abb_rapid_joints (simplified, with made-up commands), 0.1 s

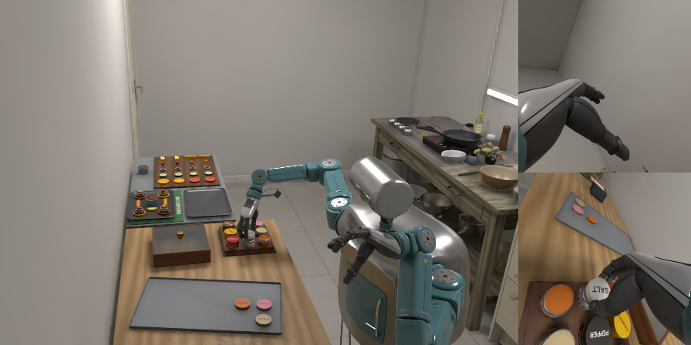R joints 89 122 -86 101 130 -64 -67, 289 -567 79, 1 0 -100, 82 57 1, 44, tips 15 17 125, 24 76 125, 6 76 125. L joints 93 36 -15 144 23 -115 38, 455 260 468, 88 9 -46, -45 -8 -89, 96, tips 15 12 123, 21 -106 124, 4 -106 125. Torso joints 219. Base. Camera 1036 1012 1059, -41 -83 -38, -90 44 3
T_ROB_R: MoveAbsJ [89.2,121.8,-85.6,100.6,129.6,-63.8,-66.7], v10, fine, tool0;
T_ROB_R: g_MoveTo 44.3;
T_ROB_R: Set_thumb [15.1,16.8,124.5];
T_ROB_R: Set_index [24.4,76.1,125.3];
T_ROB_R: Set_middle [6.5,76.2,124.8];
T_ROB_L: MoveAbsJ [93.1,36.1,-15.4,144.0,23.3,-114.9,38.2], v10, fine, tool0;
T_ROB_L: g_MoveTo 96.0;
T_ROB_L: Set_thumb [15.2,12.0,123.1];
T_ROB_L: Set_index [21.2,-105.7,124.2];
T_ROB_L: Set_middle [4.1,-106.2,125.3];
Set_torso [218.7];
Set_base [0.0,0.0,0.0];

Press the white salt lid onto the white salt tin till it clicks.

T_ROB_R: MoveAbsJ [88.9,121.8,-85.4,100.3,129.4,-64.2,-66.6], v30, fine, tool0;
T_ROB_R: g_MoveTo 29.9;
T_ROB_R: Set_thumb [16.1,32.9,122.1];
T_ROB_R: Set_index [23.2,67.6,124.2];
T_ROB_R: Set_middle [6.5,68.5,123.0];
Set_base [0.1,0.0,0.0];
